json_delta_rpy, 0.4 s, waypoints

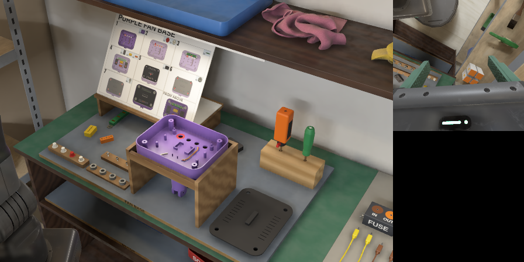R 263 259 1202, 0 0 -100, 0 100 0, 110. Camera -757 -458 1908, 79 1 -61, 1 -100 -1

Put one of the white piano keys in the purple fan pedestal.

{"arm": {"position": {"x": 10.1, "y": -9.9, "z": -10.0}, "grip": 0.64}}
